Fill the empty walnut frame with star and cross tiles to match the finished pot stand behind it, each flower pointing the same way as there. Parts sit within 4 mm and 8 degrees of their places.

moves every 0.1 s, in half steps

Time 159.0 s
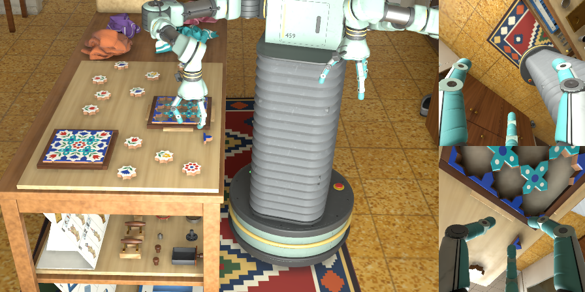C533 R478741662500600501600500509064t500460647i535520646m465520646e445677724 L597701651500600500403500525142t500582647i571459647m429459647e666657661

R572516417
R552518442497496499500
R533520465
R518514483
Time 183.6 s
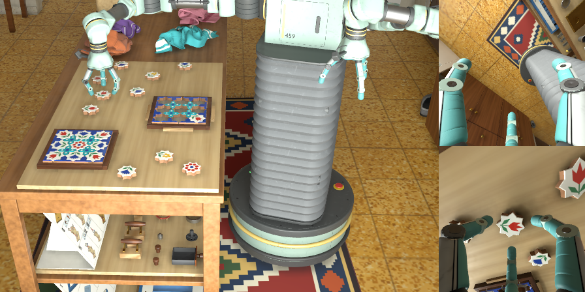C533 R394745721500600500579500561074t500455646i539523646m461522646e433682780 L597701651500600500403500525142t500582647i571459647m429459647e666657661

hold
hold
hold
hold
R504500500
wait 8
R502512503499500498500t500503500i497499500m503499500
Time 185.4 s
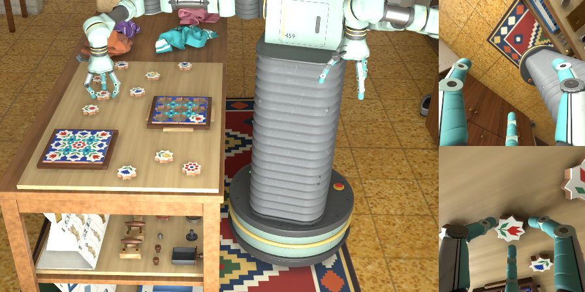C533 R394748721500600500579500561064t500461646i535520647m465520646e433682780 L597701651500600500403500525142t500582647i571459647m429459647e666657661

Rt500505500i496498500m504498500
Rt500505500i496498500m504498500
Rt500505500i496498500m504498500
Rt500505500i496498500m503498500
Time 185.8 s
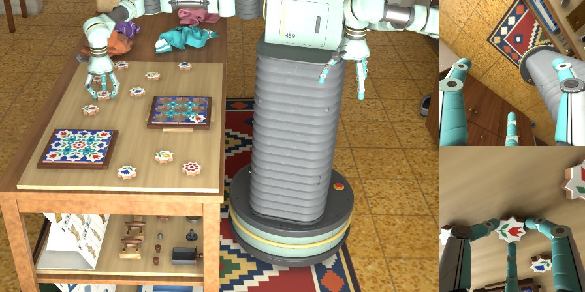C533 R394749721500600500579500561051t500467647i530517647m470517646e433682780 L597701651500600500403500525142t500582647i571459647m429459647e666657661

Rt500505500i496498500m503498500
Rt500499500i496498500m503498500
Rt500502500i498499500m501499500
Rt500506498i495496498m505497498
Rt500509497i493495497m507495497
Rm507495498
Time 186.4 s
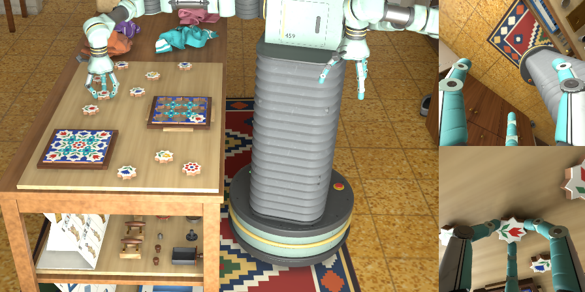C533 R394749721500600500579500561047t500469647i527516646m473516646e433682780 L597701651500600500403500525142t500582647i571459647m429459647e666657661

Ri493495498
Rt500507498i493494498
hold
R503490501
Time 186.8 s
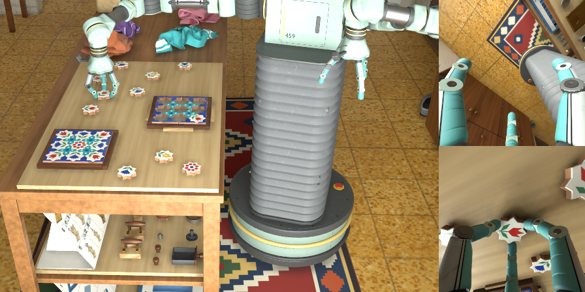C533 R394749721500600500579500561046t500470646i527516646m473516646e433682780 L597701651500600500403500525142t500582647i571459647m429459647e666657661

R503470501
R512456500500494500500
R526454497500484500500
R558462488500462500500
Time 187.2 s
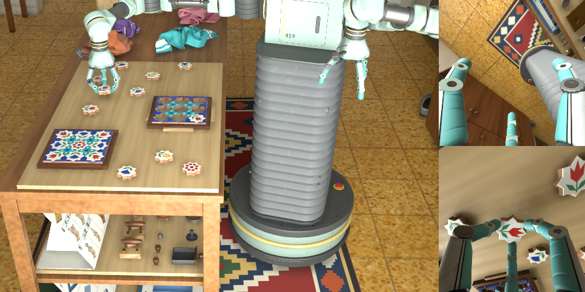C533 R396743721500600500577500564046t500470646i527516646m473516646e433681781 L597701651500600500403500525142t500582647i571459647m429459647e666657661

R599468476500434500500
R640476466500410500500
R666486460500392500500
R677496459500384500500i494493498m506494498
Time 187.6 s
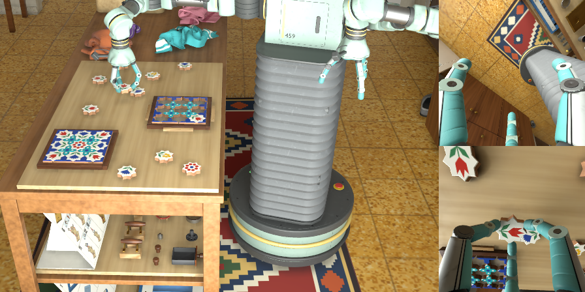C533 R417739716500600500537500593046t500470646i527516646m473516646e433680784 L597701651500600500403500525142t500582647i571459647m429459647e666657661

R677502459500384500500
R665508463500392500500
R643514469499406498500
R611520476501428497500e495504455 Le497498499
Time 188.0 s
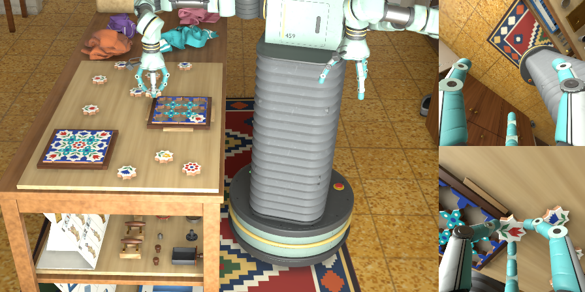C533 R443740710499600500478500598046t500469646i527515646m473516646e433681781 L597701651500600500403500525142t500582647i571459647m429459647e666657661

R576524484501452497500
R545520490500472500500
hold
hold
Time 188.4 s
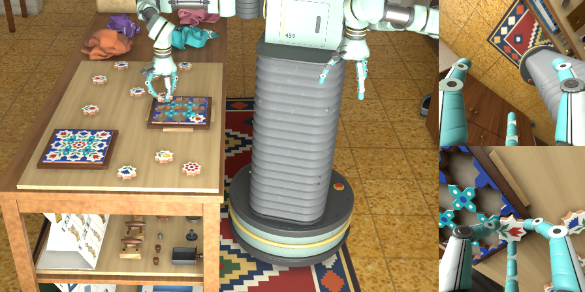C533 R450743708500600500462500593046t500469646i527515646m473516646e433682776 L597701651500600500403500525142t500582647i571459647m429459647e665657661

R503502501
R503502501499500498500
Ri494494497m505494498
hold
hold
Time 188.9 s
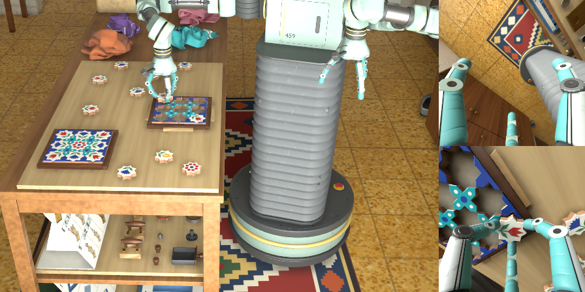C533 R451743708500600500462500592046t500469647i527515646m473515646e433682776 L597701651500600500403500525142t500582647i571459647m429459647e665657661

hold
hold
hold
Ri495494498m505494498
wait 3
R504504502501502502500
R504508502
R504512502
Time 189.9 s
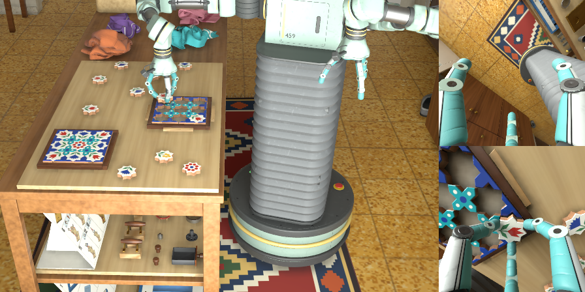C533 R451743708500600500462500593046t500469647i527515646m473515646e433682776 L597701651500600500403500525142t500582647i571459647m429459647e665657661

R503512501500500500500
hold
hold
R501502502i496494498m504494498
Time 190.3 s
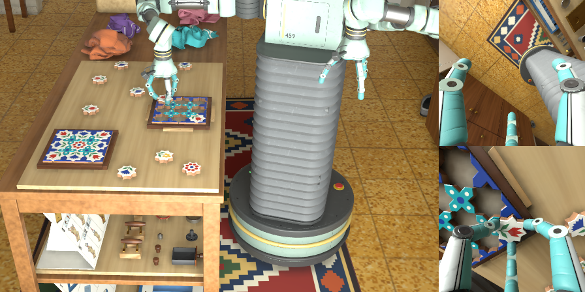C533 R451745708500600500463500593046t500469647i527515646m473515646e433682776 L597701651500600500403500525142t500582647i571459647m429459647e665657661

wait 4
R501502502
hold
hold
Rt500505499i498497499m502497499
Rt500501500i500499500m500499500
Rt500499500i501501500m499501500
Rt500497500i502501500m498501500
Rt500496500i503502500m497502500
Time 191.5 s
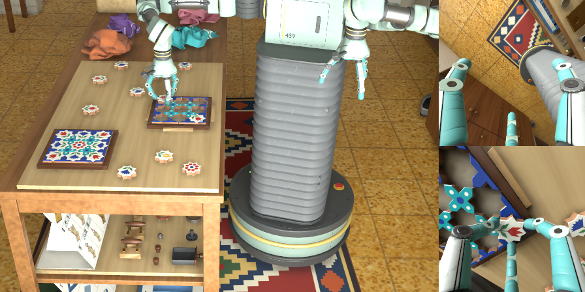C533 R450745708500600500463500593049t500467647i528516646m472516646e433682776 L597701651500600500403500525142t500582647i571459647m429459647e665657661

Rt500492500i506503500m493504500
Rt500486500i510506500m488507500
Rt500487499m487508500
Rt500490499
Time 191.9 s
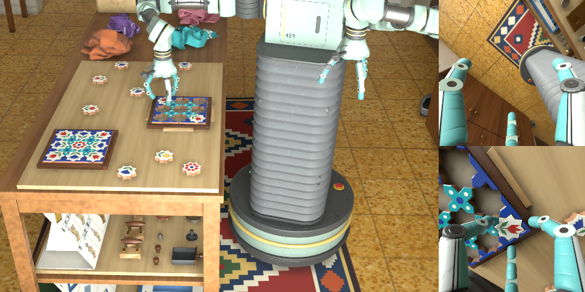C533 R450745708500600500463500593073t500454646i537521646m461522646e433682776 L597701651500600500403500525142t500582647i571459647m429459647e665657661

Rt500499500m499501500
R503496501t500503501
R503486501t500504501m503498501
R496478505
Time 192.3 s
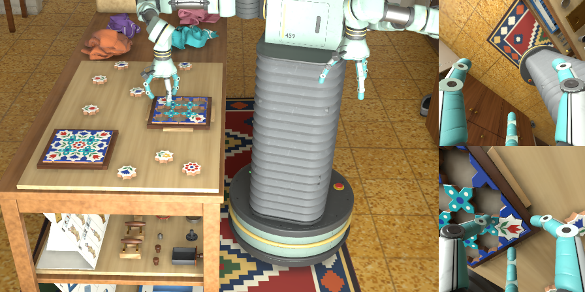C533 R450745708500600500463500593076t500453647i539522646m459523646e433682776 L597701651500600500403500525142t500582647i571459647m429459647e665657661

R483478514
R459484533
R427490553500502500500
R399494574
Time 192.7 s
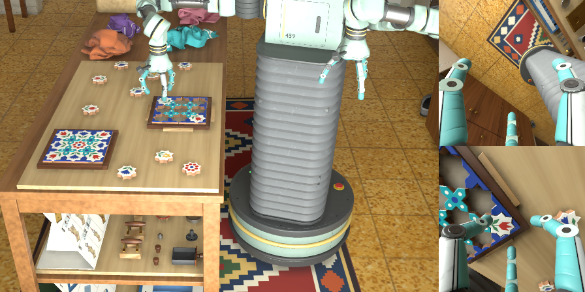C533 R445741712500600500463500593074t500455647i539522646m461522647e433681782 L597701651500600500403500525142t500582647i571459647m429459647e665657661

R378496588500504500500
R366498595
R360500598e517492571
R359500599501502502500e516496556
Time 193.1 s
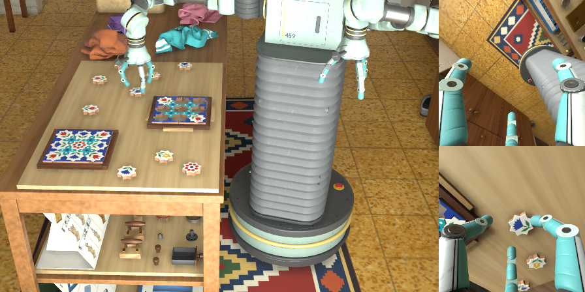C533 R424741726501600500464500593074t500455647i539522646m461522647e436679796 L597701651500600500403500525142t500582647i571459647m429459647e666657661

R361502600e514500540
R363502599501504502500
R368504596
R380506587
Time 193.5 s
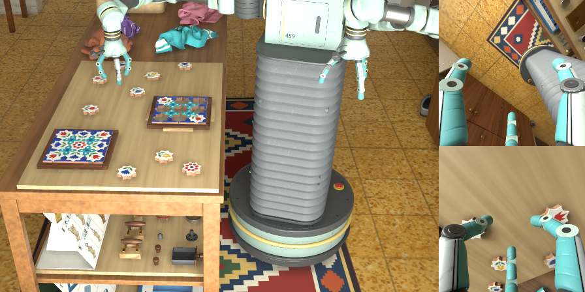C533 R403741740501600500466500594074t500455647i539522646m461522647e438678801 L597701651500600500403500525142t500582647i571459647m429459647e666657661

R399512574
R422516556
R448518539501502502500
R470516524
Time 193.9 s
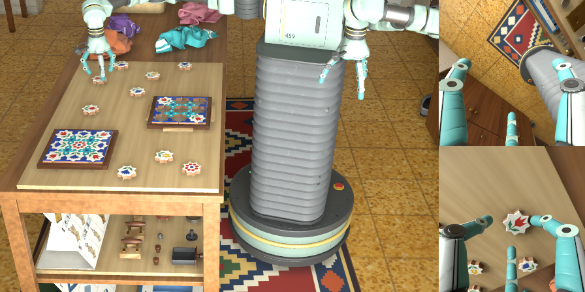C533 R385743752501600500466500594074t500455647i539522646m461522647e437678799 L597701651500600500403500525142t500582647i571459647m429459647e666657661

R486512512
R496506505499500503500
R501502502
hold
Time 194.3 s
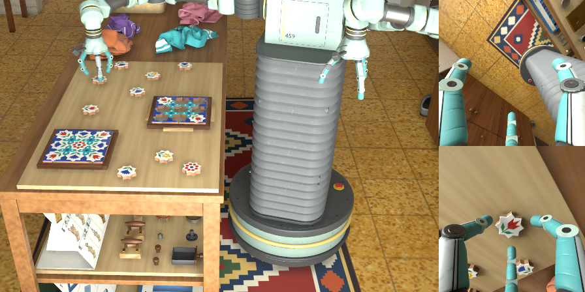C533 R383745753500600500467500594074t500455647i539522646m461522647e437678799 L597701651500600500403500525142t500582647i571459647m429459647e666657661

hold
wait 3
R504500500
hold
hold
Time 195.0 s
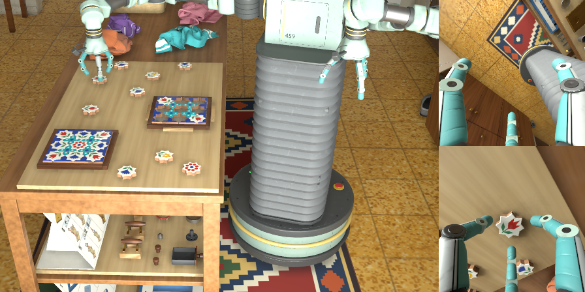C533 R384745753500600500467500594074t500455647i539522646m461522647e437678799 L597701651500600500403500525142t500582647i571459647m429459647e666657661

hold
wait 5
R501514502500498500500t500503500i498499501m503499500
R502526503t500505500i496498501m505498500
R502530503t500505499i496498500
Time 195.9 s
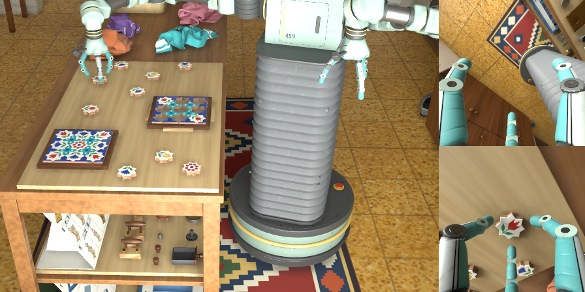C533 R384746753500600500466500594070t500457647i537521647m463521647e437679799 L597701651500600500403500525142t500582647i571459647m429459647e666657661

R504522502500498500500t500506500i495497500m505497500
Rt500505500i495497500m505497500
Rt500505500i495497500m505497500
Rt500505500i495497500m505497500
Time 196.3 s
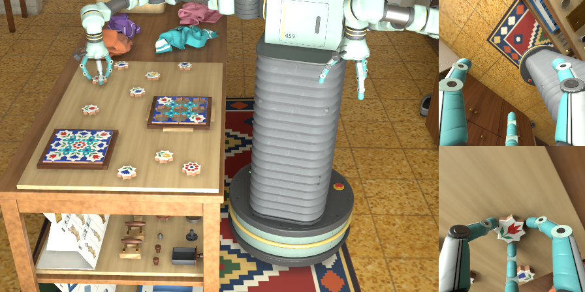C533 R384749753500600500465500594056t500464647i532518647m469518647e437679798 L597701651500600500403500525142t500582647i571459647m429459647e666657661

Rt500505500i495497500m505497500
Rt500505500i495497500m505497500
Rt500500499i495497500m505497500
Rt500502499i497498499m503498499
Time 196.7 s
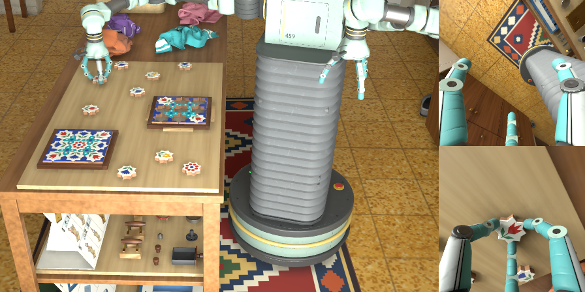C533 R384749753500600500465500594047t500467647i527516647m474516647e437679799 L597701651500600500403500525142t500582647i571459647m429459647e666657661

Rt500506498i494496497m506496497
Rt500509498i493495497m508495497
Rm507495497
hold
Rm505494498
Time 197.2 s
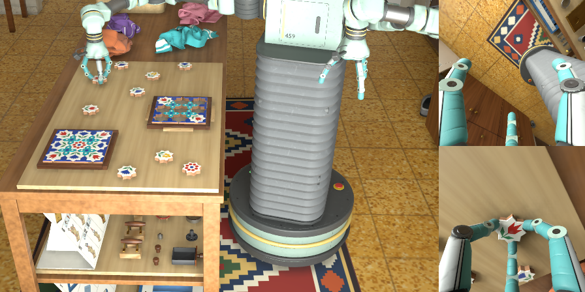C533 R384749753500600500465500594044t500468646i525515646m476515646e437679799 L597701651500600500403500525142t500582647i571459647m429459647e666657661

Ri495495498
hold
R501490502
R501470502
R507456496500498500500
R517454486500496500500
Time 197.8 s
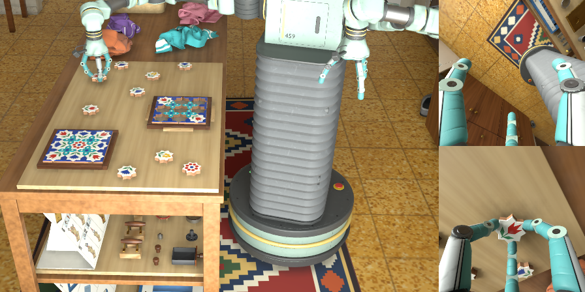C533 R384745753500600500465500594044t500468647i525515646m475515646e437678799 L597701651500600500403500525142t500582647i571459647m429459647e666657661

R541462458500488500500i496494498m505493498
R566470426500478500500
R593478396500468500500
R609486376500460500500
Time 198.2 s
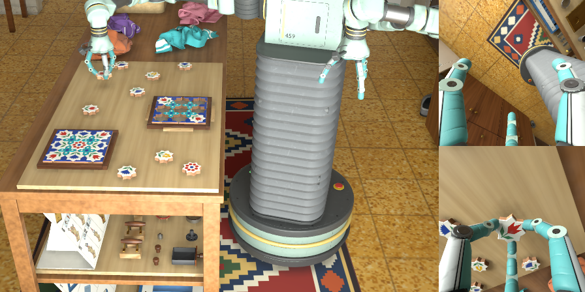C533 R392740743500600500456500590044t500467647i525514646m475515646e437678798 L597701651500600500403500525142t500582647i571459647m429459647e666657661

R618492368500458500500
R620498364500456500500
R620500364499458498500m504493498
R620500364499458498500e482516400
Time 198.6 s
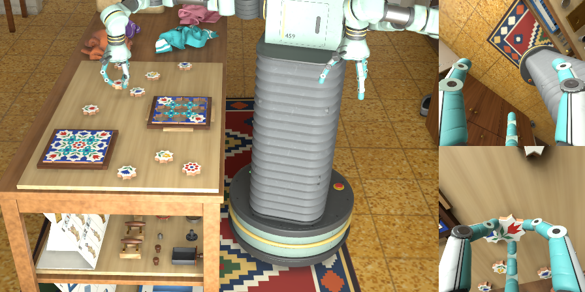C533 R409739724499600500438499579044t500467647i525514646m475515646e434680788 L597701651500600500403500525142t500582647i571459647m429459647e666657661

R620500364499458498500e484514387 Le500494500
R622500363500456500500e488510375
R619502365500456500500
R616502369500458500500i497494499m504494498
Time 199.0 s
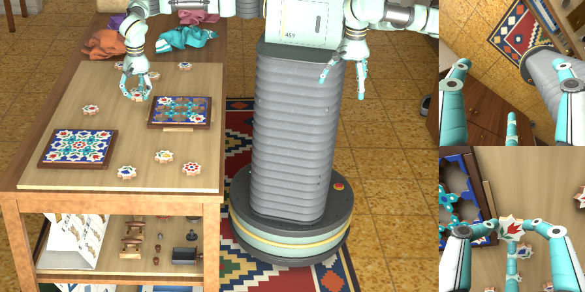C533 R431739699500600501419500559044t500467647i525514646m475514646e432682770 L597701651500600500403500525142t500582647i571459647m429459647e666657661

R607506381500462500500
R592512399498468501500
R571518423498476501500
R549522449497484499500
